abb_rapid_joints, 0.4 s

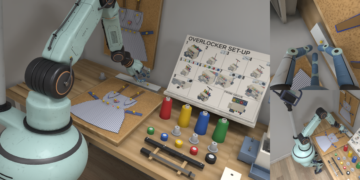R joints -5 35 111 -123 31 11, 599 -54 66, 65 -37 -67, -12 81 -57, 18, tips 0 -17 147, 15 9 146, -15 9 146. Torso joints 262. Base. Camera -525 -574 668, 78 40 -49, 50 -86 9
MoveAbsJ [-4.6,34.9,111.3,-123.2,30.5,11.3], vmax, fine, tool0;
g_MoveTo 18.0;
Set_thumb [0.0,-16.6,146.8];
Set_index [14.6,8.8,146.4];
Set_middle [-15.1,8.7,146.1];
Set_torso [261.9];
Set_base [0.0,0.0,0.0];

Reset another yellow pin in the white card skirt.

MoveAbsJ [-3.0,34.4,107.4,-107.5,22.1,10.1], vmax, fine, tool0;
g_MoveTo 18.2;
Set_index [15.3,8.9,147.0];
Set_middle [-15.7,9.3,146.2];
Set_base [0.1,0.0,0.0];
